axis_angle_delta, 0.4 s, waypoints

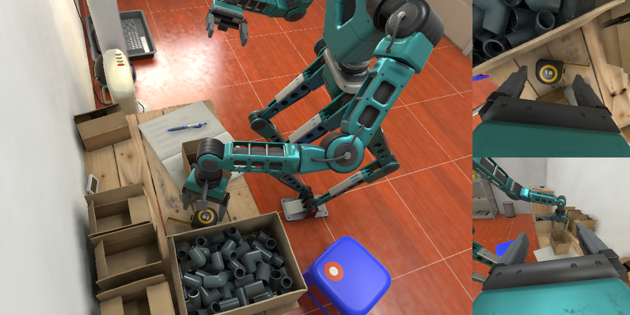R 394 -68 321, 10 99 -7, 96 -7 26, 94. L 514 374 91, 8 16 -98, 89 -46 0, 90. Camera 570 789 918, -17 -56 -81, -98 17 9

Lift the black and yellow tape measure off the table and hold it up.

right position: 0.0 0.0 0.0
left position: -0.2 0.1 -7.0; rotation: 0.07 0.77 -0.63 0.1
